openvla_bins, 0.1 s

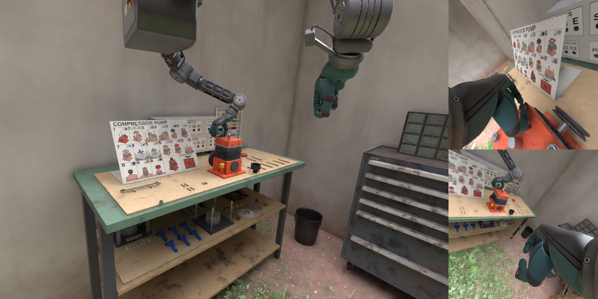R 234 -74 538, -7 97 24, 19 -23 95, 7, tips 17 31 106, 18 62 107, 7 44 74, -10 40 66. L -32 -60 1175, -7 97 24, 89 -5 46, 7, tips 18 -31 107, 18 -62 108, 6 -44 69, -10 -40 63. Base. Camera 425, 6 -97 -24

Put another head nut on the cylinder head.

128 128 128 128 128 128 16 128 128 128 128 128 128 128 128 128 128 128 128 128 128 128 131 88 118 17 128 128 128 128 128 128 128 128 128 128 128 128 128 128 128
